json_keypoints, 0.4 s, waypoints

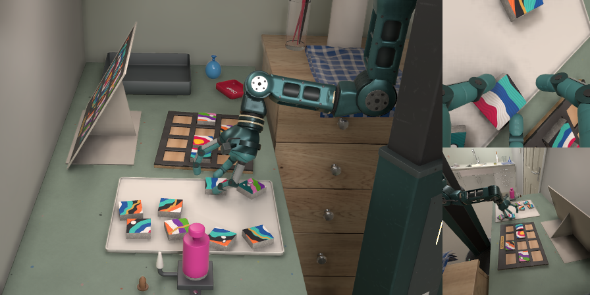R 238 322 36, 30 46 -83, 95 -13 27, 56, tips 0 -36 153, 30 17 152, -32 19 152. Base. Camera -825 1038 850, 71 -50 -50, -55 -83 5
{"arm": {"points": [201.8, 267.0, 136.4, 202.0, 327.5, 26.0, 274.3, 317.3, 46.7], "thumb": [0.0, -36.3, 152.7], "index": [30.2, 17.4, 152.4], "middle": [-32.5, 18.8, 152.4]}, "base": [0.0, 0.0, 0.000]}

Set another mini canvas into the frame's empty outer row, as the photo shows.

{"arm": {"points": [202.2, 267.7, 138.5, 213.2, 326.4, 31.1, 263.9, 319.2, 45.5], "thumb": [0.0, -27.3, 149.7], "index": [21.2, 12.4, 148.4], "middle": [-20.5, 11.8, 148.5]}, "base": [0.1, 0.0, 0.000]}
